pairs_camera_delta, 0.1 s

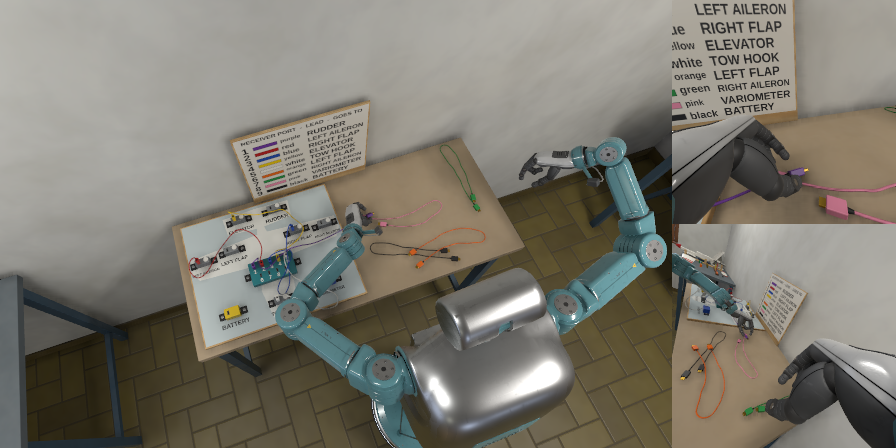R 586 -134 1286, -26 53 80, -85 -52 6, 15, tips 15 25 125, 15 68 126, 7 43 74. L 107 -35 1486, 52 -3 86, 47 84 -25, 15, tips 15 -26 124, 15 -68 125, 6 -43 74. Base. Camera 1356, -2 -43 -90

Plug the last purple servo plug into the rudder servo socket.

R: position x=+0 y=+0 z=+0 grip=-1 thumb thumb_x=+0 thumb_y=-1 thumb_z=+0 index index_x=-1 index_y=+0 index_z=+0 middle middle_x=+0 middle_y=+0 middle_z=+0 | L: position x=+4 y=+4 z=+10 rotation rx=+0.1 ry=+0.0 rz=-0.1 grip=+1 thumb thumb_x=+0 thumb_y=+0 thumb_z=+0 index index_x=+0 index_y=+0 index_z=+0 middle middle_x=+0 middle_y=+0 middle_z=-1
